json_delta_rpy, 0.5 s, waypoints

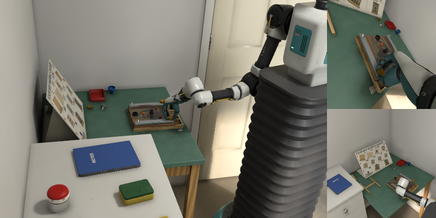R 428 -351 60, 1 0 -100, 38 -92 0, 15, tips 11 31 123, 27 60 125, 6 63 125, -10 40 59, -21 40 53. Base. Camera 1251 977 978, -44 -75 -49, -88 48 6

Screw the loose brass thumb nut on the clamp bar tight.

{"arm": {"position": {"x": -0.6, "y": -1.1, "z": 0.0}, "rotation": {"roll": -0.2, "pitch": 0.3, "yaw": -19.5}, "grip": 0.01, "thumb": {"thumb_x": 11.2, "thumb_y": 38.9, "thumb_z": -21.0}, "index": {"index_x": -6.8, "index_y": -18.9, "index_z": -8.7}, "middle": {"middle_x": -0.6, "middle_y": -22.0, "middle_z": -11.8}, "ring": {"ring_x": -0.8, "ring_y": 1.7, "ring_z": -2.3}, "little": {"little_x": -0.1, "little_y": 1.1, "little_z": -1.7}}, "base": {"forward": 0.0, "left": -0.1, "turn_left": 0.0}}
